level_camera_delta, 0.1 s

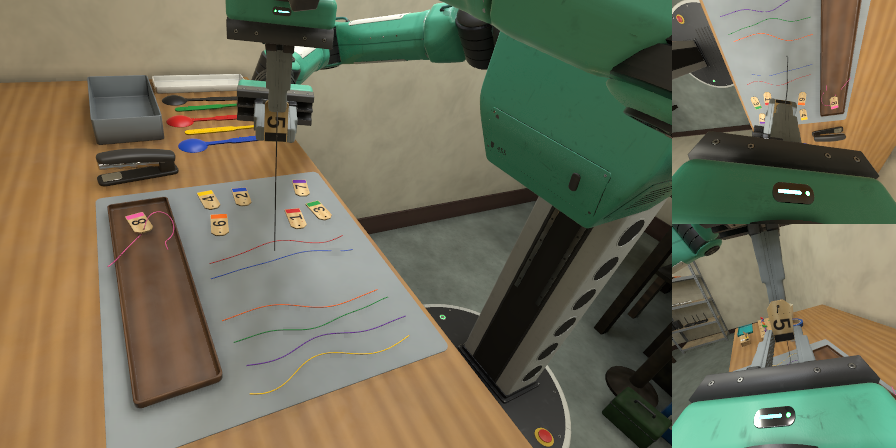R -49 252 522, 12 0 -99, -99 -1 -12, 29. L -46 199 499, -1 100 7, -99 0 -11, 0. Base. Camera 483, 8 60 79, 99 -13 0

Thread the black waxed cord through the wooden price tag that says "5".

R500500500500500500471 L500500501498500500500 B500500500
